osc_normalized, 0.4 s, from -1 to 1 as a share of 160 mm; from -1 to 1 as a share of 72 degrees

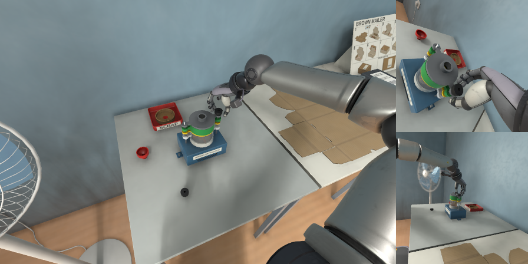R 528 -273 174, 0 -1 -100, 90 43 -1, 34, tips 12 16 104, 20 62 105, 6 63 106, -8 34 55. Base. Head -22 48. Camera 123 -33 581, 62 -25 -74, -38 -92 0

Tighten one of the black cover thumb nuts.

[-0.001, -0.001, -0.001, -0.003, 0.006, 0.519, 0.16, 0.000, 0.000, 0.000, 0.000, 0.000, 0.000, 0.000, 0.000, 0.000, 0.000, 0.000, 0.000, 0.000, 0.000, 0.000, 0.000, 0.000]
